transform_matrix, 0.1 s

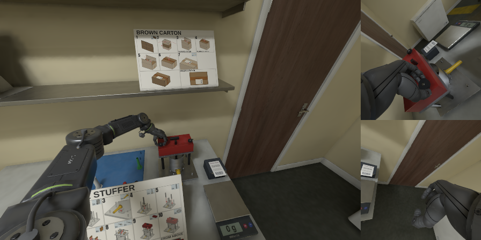R 494 -269 508, 0 0 -100, 100 0 0, 17, tips 14 19 90, 14 60 91, 5 37 63, -9 34 55, -18 33 50. L 572 441 252, -1 1 -100, -65 76 1, 25, tips 17 -20 104, 20 -58 105, 6 -58 105, -8 -33 50, -18 -33 45. Base. Head 30 31. Camera 133 45 782, 74 43 -52, 50 -87 0
right matrix: -0.003 1.000 -0.002 0.494 1.000 0.003 0.000 -0.269 0.000 -0.002 -1.000 0.508; gripper: 0.017; thumb: 0.014 0.019 0.090; index: 0.014 0.060 0.091; middle: 0.005 0.037 0.063; ring: -0.009 0.034 0.055; little: -0.018 0.033 0.050
left matrix: -0.756 -0.654 -0.011 0.572 -0.654 0.756 0.008 0.441 0.004 0.013 -1.000 0.252; gripper: 0.025; thumb: 0.017 -0.020 0.104; index: 0.020 -0.058 0.105; middle: 0.006 -0.058 0.105; ring: -0.008 -0.033 0.050; little: -0.018 -0.033 0.045
base: 0.000 0.000 0.000
head: 0.522 0.548

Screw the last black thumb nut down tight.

right matrix: -0.003 1.000 -0.001 0.493 1.000 0.003 0.000 -0.269 0.000 -0.001 -1.000 0.509; gripper: 0.016; ring: -0.009 0.034 0.056; little: -0.018 0.033 0.051
left matrix: -0.328 -0.945 -0.008 0.571 -0.945 0.328 0.007 0.441 -0.003 0.010 -1.000 0.253; gripper: 0.029; thumb: 0.015 -0.018 0.104; index: 0.019 -0.060 0.105; middle: 0.005 -0.060 0.105; ring: -0.008 -0.033 0.051; little: -0.018 -0.033 0.046
base: 0.000 0.000 -0.001
head: 0.520 0.549
